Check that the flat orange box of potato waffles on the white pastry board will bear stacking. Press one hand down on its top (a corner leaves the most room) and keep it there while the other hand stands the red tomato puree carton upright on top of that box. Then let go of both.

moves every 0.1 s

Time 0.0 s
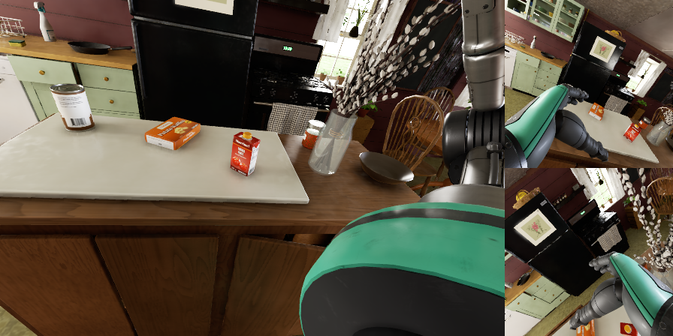C535 R511475366425538554561508579096t515488623i521606624m504606625r487607622l472604602e587518314 L408515285577537552546525415096t515512623i521394624m504394625r487393622l472396602e408578207

Lr500501500
R500502500t500505501i500495501m500495500r500495500l500497502 L502501504500500501500t500494501i500506501m500506500r500506500l500504502
R500505499499500499500 L505502510500499503500t500489501i500511501m500512500r500512500l500509504
R501511499499500497500i500495501m500495500r500495500l500497502 L510505520500499505500t500488501i500512501m500512500r500512500
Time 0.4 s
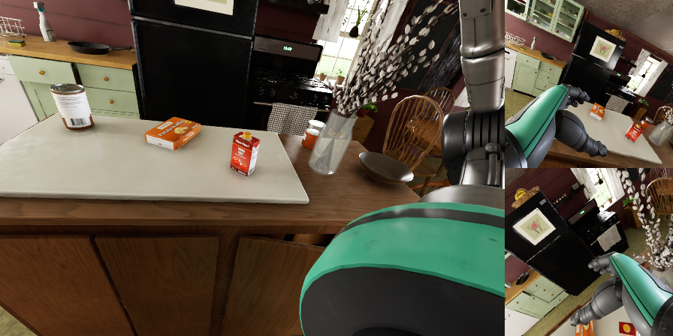C535 R511476366425539553561508579094t515493624i521601625m504602625r488602622l472602604e588518314 L410516288575539553546526415086t515504624i521403626m504402625r487402622l472402605e409578208

R501517498498499496500t500504500i500496500m500495500r500496500l500496502 L514509530501498508500t500487500i500512500m500512500r500512500l500504502
R501524498497499495500t500508502i500496501m500499500 L518513539501498510500t500488500i500511500m500512500r500512500l501506503
R501530498497499494500t500502500i500499500m500498500l500499501 L520514543501498511500t500488500i500511500m500512500r500512500l501510503e502497509
R500533498497498493500r500499500l501500500 L520515544501497511500t500488500i500511500m500512500r500512500l500515502e499495507
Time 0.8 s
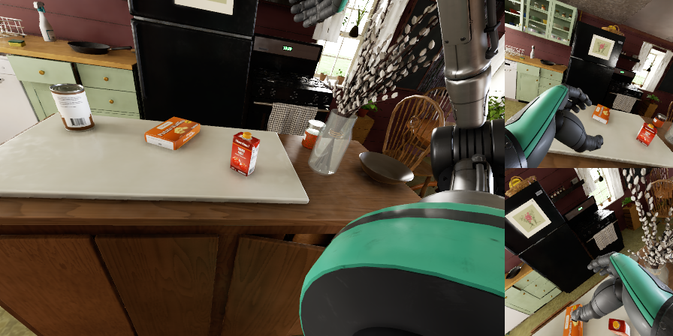C535 R511487365428547551560506580086t515498625i521597626m504599625r488599622l472599605e588524315 L417522305568549555543534416057t515489624i521417626m504417625r488417622l473412609e410578212

R500534497496498492500 L520516544501497512500t500489500i500511500m500512500r500512500l500514501e500494508
R500535497496499492500m500499500 L521516544502497512500t500490500i500512500m500512500r500512500l500511500e499491508
R500535497496499492500 L521517544502497511500t500491500i500513500m500512500r500512500l500512500e499490509
R500535497496498492500l499500500 L520519544501497511500t500491500i500512500m500512500r500511500l500511500e498488510
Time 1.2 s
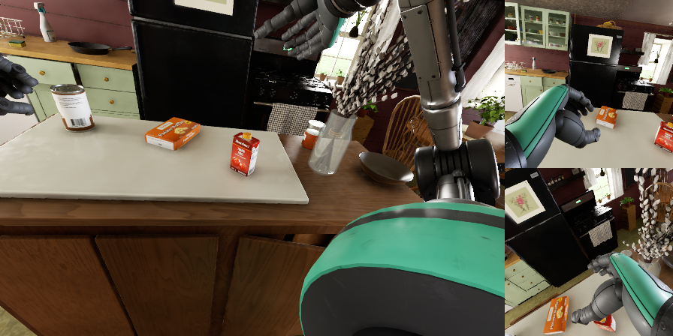C535 R511503364433558546559504581087t515496624i521598626m504598625r488598622l473598605e588534316 L426530324557558558540542419029t515477625i521433626m504432626r488432622l473429609e410574216

R500534498496498492500 L520519544501497512500t500490500i500507500m500505500r500505500l500510500e496484512
R500534498496499492500 L520519543501497512500t500500499i500502500r500504500e494479512
R500535498496499492500 L520520543502497511500t501492498i500506498m500503499e494476513
R500535497496499493500 L519520542502496511500t500498500i500501500m500502500e501479518
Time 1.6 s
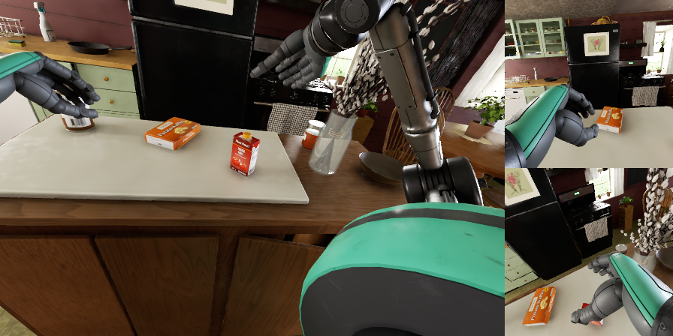C535 R511518363439568541558502582087t515496624i521598626m504598625r488598622l472597606e588543316 L435538342544566561535550421016t516469623i521440625m504438625r488438622l473436609e408565221

R500535497496498493500 L519521542501496512500m500502500
R500534498496498492500l500502499 L520522542501497512500i500500501
R500534499496499492500 L520523543501497511500t501490497i500506498m500503499
R500531498496499493500 L520523542502497511500t500499500i500500499m500501500e523489528
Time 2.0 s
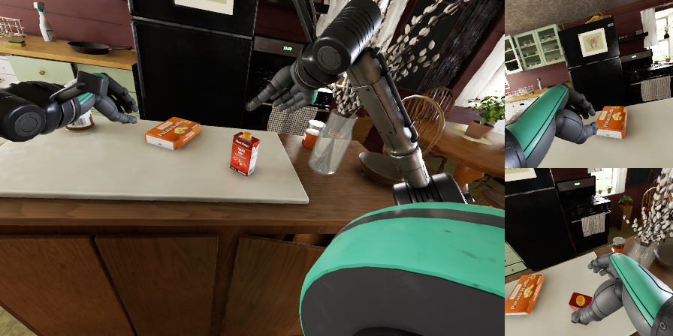C535 R511533361446576536556501583087t515496624i521598626m504598625r488598622l472597606e587551314 L443548360530571564529557423008t516464623i521443625m504440625r488438622l473436609e416561232

R500528498497499494500 L520523540502497511500i500498500e519479526
R500523498498499495500 L517520536501497510500i500496501m500499500e518475523
R500519499498499496500 L514517530501498509500m500499500e519478521
R500514499498499497500 L510513522501498507500e517484516
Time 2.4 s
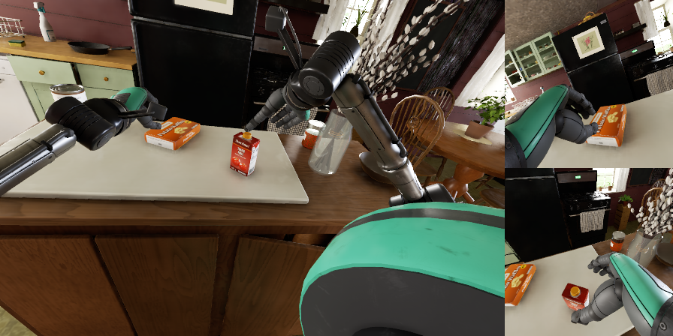C535 R512543361451581532555500584087t515496624i521598626m504598625r488598622l472597606e588556312 L449557374518573566522562425014t515468624i521439625m504439625r488438622l473436609e424552242

R500509499499500498500 L507509515501498505500e514489511
R499505499499500498500 L503504508
L501501503
hold
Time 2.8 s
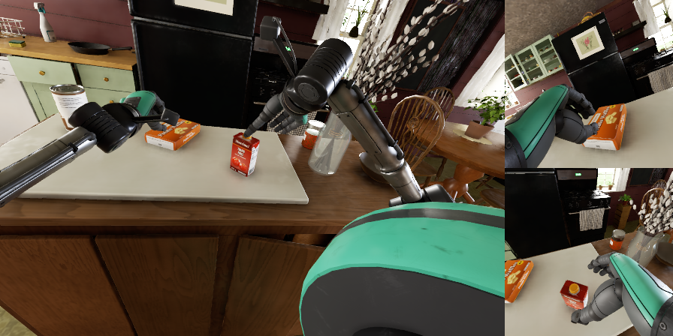C535 R512545361452582531555500584087t515496624i521598626m504598625r488598622l472597606e588556312 L451559378515573567522563426014t515468624i521439625m504439625r488438622l473436609e428549245

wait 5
R501499500
hold
hold
Rt500501500l500499501 L500500501
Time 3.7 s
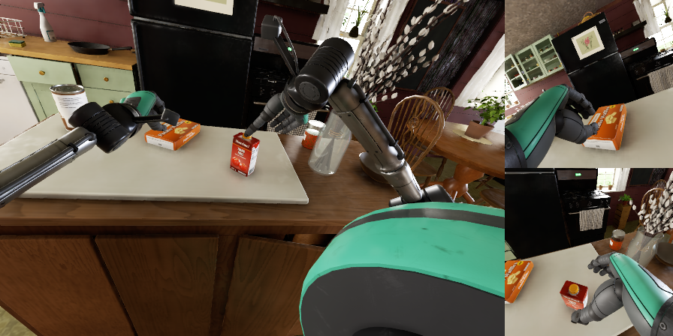C535 R512545361452582531555500584087t515496624i521598626m504598625r488598622l472597606e588557312 L451559378515573567522563426014t515468624i521439625m504439625r488438622l473436609e428549245

R499504500t500507500i500495500m500494500r500494500l500494502 L501501506501500499500e505496504
R498510502t500512500i500489500m500488500r500488500l500489503 L503502512503499498500e512493508
R496518505t500512500i500489500m500488500r500488500 L503507518505498497500e522496512
R494523507t500505500i500490500m500490500r500490500l500494501 L504513521507497497500e531502513
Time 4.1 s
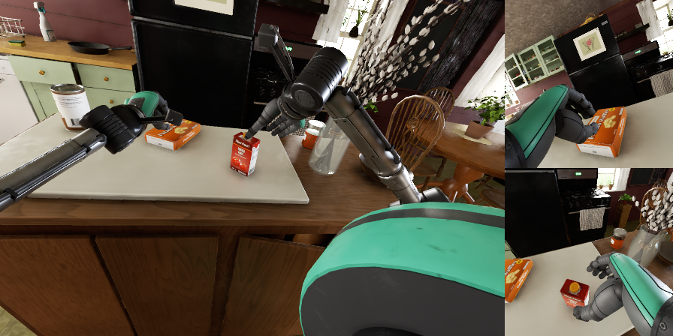C535 R511549362452582531555500584066t515506624i521588626m504587625r488588622l472587609e588558311 L452560382516570570525565428014t515468624i521439625m504439625r488438622l473436609e433547248

R492526508500501501500t500505500i500496500m500495500r500495500l500497500e503505495 L503519514505498497500e526508509
R491523509t500504500i500496500m500497500r500497500 L502519505503499498500e515510503
R490519507i500499500m500499500 L500514500e507507500
R491515504t500508500i500496500m500497500 L500510499e504504500
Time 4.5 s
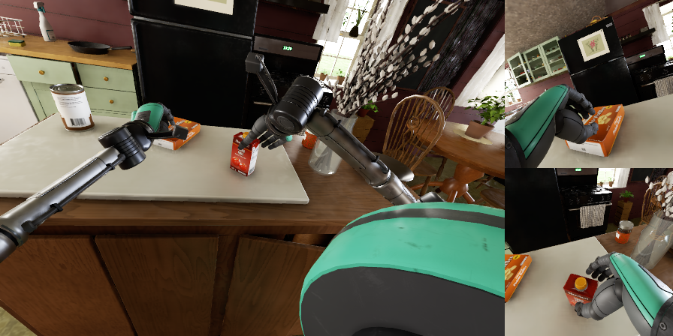C535 R507559365452582531555500583056t515511624i521583626m504582625r488583622l473584609e589559309 L452567386517566573528568433014t515468624i521439625m504439625r488438622l473436609e441550251

R494511503t500502500i500499500m500499500 L500507500e502502500
R496507503t500499500 L500506500e501502500
R498503502m500501500 L500504500e501501500
Lt499502501
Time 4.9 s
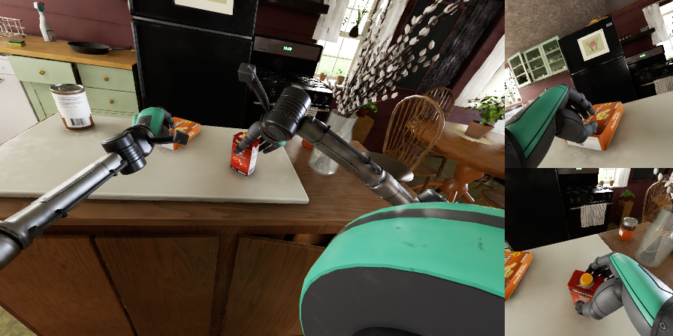C535 R505563366452582532555500583053t515513624i521581626m504581625r488582622l472584609e589558310 L453569386517566574528568433011t516465624i521439625m504439625r488438622l473436609e441551251

Lt499504501
hold
Rt500503500i500497500m500497500r500497500l500497500 Lt498506501
Rt500509500i500492500m500491500r500492500l500491500
Rt500512500i500488500m500488500r500488500l500488500 Lt498507502
Rt500511500i500487500m500488500r500488500l500488500
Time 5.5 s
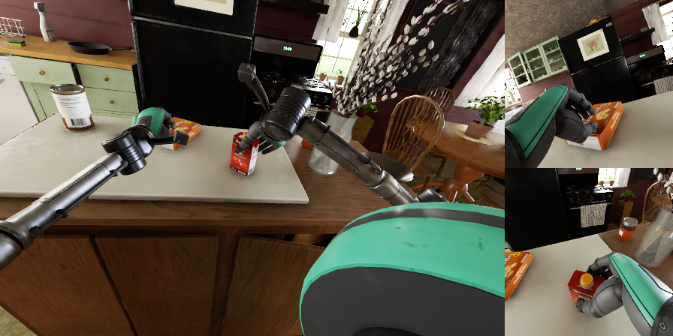C535 R505563366452582532555500583039t515520624i521574626m504574625r488575622l472576609e589558310 L453569386517566574528568433011t516465623i521439625m504439625r488438622l473436609e441551251

Rt500510500i500487500m500488500r500488500l500488500 L499502500t498508502
Rt500502499i500498499m500500499r500495500l500496500
Rt501510497i500497498m500500498r500499499 Lt498509502
Rt501518495i500496497m500500498r500500499 Lt498510502
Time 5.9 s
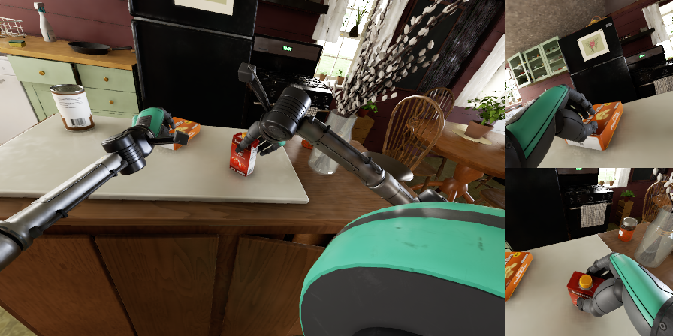C535 R505563366452582532555500583035t516520625i521570626m504570625r487567622l472567609e589558310 L453569386517566574528568433011t515465624i521439625m504439625r488438622l473436609e441551251

Ri500493498m500498499r500498499
Rt500516497i500490498m500495499r500499500l500499500 Lt498511502
Rr500498500
Ri499490498 Lt497512502e500498501
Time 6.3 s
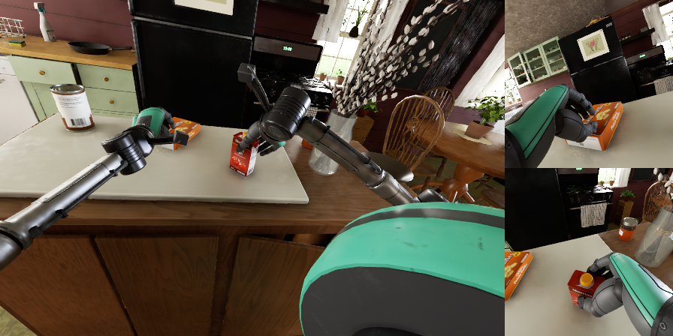C535 R505563366452582532555500583033t516522624i521570625m504570625r487568622l472567609e589558310 L453569386517566574528568433011t516465624i521439625m504439625r488438622l473436609e441551251

R500499500
R499494501 Lt497513502
R497488503
R491480508 Lt497514502
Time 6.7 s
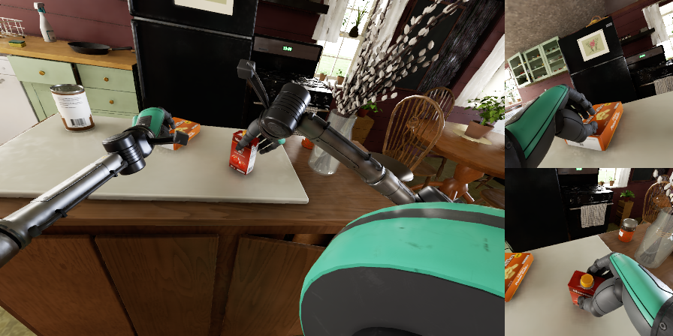C535 R505561367452582532555500583033t515522624i521570625m504570625r487568622l472567609e589556311 L453569386517566574528568433011t515465624i521439625m504439625r488438622l473436609e441550251

R483474514 Lt497514502
R474473521i500491498r501497499 Lt497515502
R468475527e485408513 L499503500
R464480531e472408507 Lt497515502
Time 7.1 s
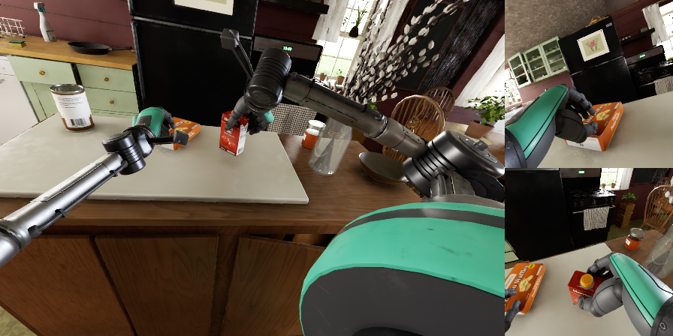C535 R495551375452582532555500583033t515522624i521570625m504570625r488568622l472567609e585528318 L453569386517565574528569433012t515466624i521439625m504439625r488438622l473436609e441550251

R461485532500500500500e460427506 Lt497516502
R459491533
R458495533
R458498533 Lt497516502
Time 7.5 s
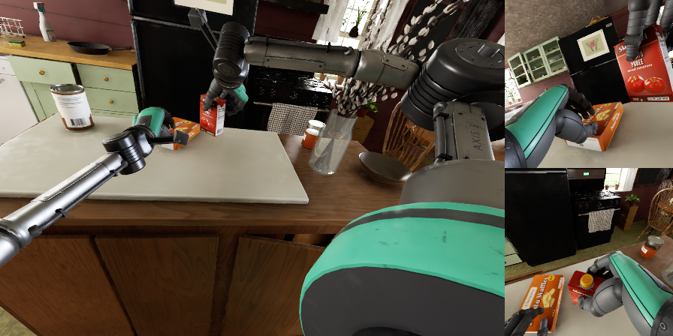C535 R479547390453582532556500583033t515522624i521570625m504570625r488568622l472567609e566503321 L453569386517565574528569433012t515466624i521439625m504439625r488438622l473436609e441550251

R458499533 Lt497517502
R459501533
R460502532
R466505527 Lt497518502
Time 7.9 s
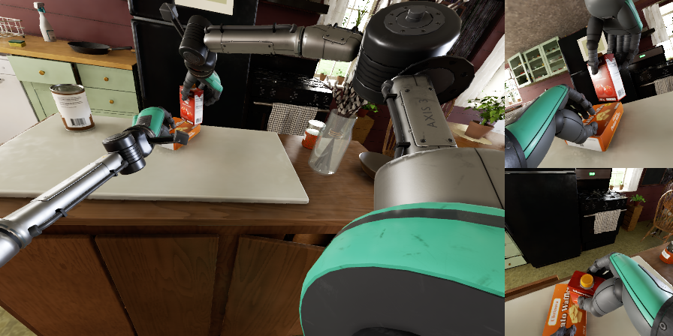C535 R462547404453582531556500583033t515522624i521570625m504570625r488568622l472567609e544499325 L453569386517565574528569433013t515466624i521439625m504439625r488438622l473436609e441550251

R472507522e467517508
R481507516 Lt497518503
R490507511
R495502505
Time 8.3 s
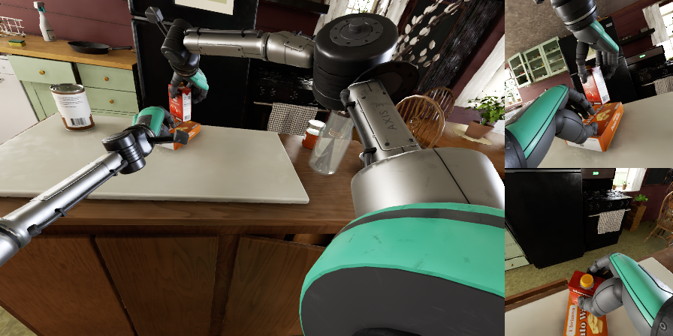C535 R453550411453582532555500583033t515522624i521570625m504570625r488568622l472567609e533504327 L453569386517565574528569433013t515467624i521439625m504439625r488438622l473436609e441550251

hold
Lt496518502
hold
hold
hold
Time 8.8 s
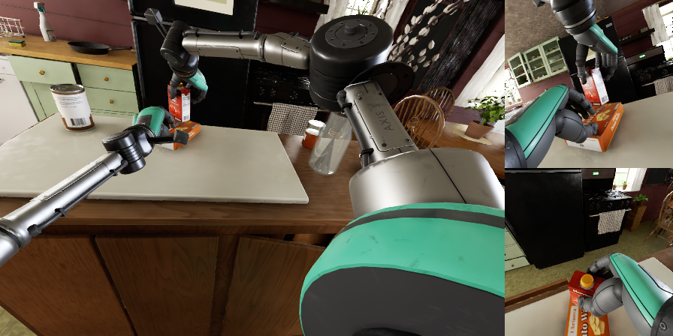C535 R453550411452582532556500583033t515522624i521570625m504570625r488568622l472567609e532505327 L453569386517565574528569433013t515467624i521439625m504439625r488438622l473436609e441550251

R500500501 Lt497519502
hold
hold
hold
R501504501500500499500
